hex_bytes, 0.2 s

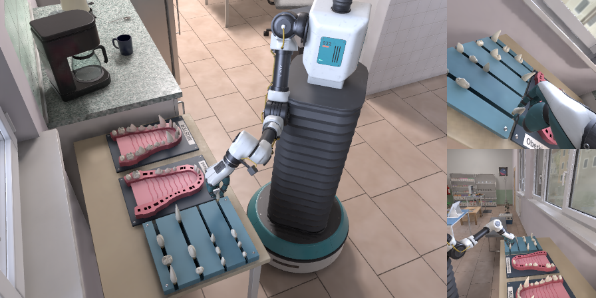R -23 1093 901, -1 100 -2, -91 -2 -41, 2, tips 15 34 124, 16 60 125, 7 44 67, -9 41 60, -21 40 54. Base. Camera 1145, 0 69 72, 100 0 0

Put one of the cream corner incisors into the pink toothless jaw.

6128386D18038125A0FFF800800800800800800800800800800800800800800800800800800
